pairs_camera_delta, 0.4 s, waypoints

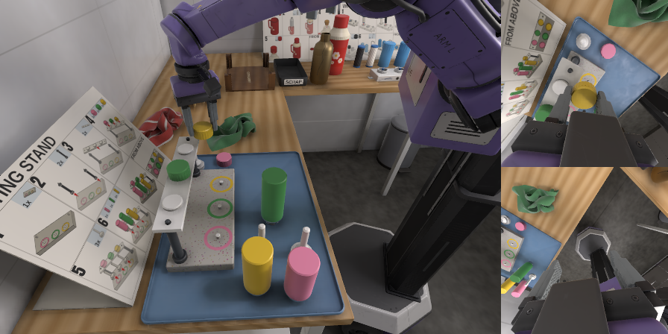R 200 -438 729, 1 76 65, 67 -49 55, 94. L -116 -97 622, 2 75 66, 92 -26 28, 47. Camera 529, -1 -76 -66

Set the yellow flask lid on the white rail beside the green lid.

R: position x=+0 y=+0 z=+0 | L: position x=-43 y=+21 z=-22 rotation rx=-0.2 ry=-0.3 rz=+0.2 grip=-9
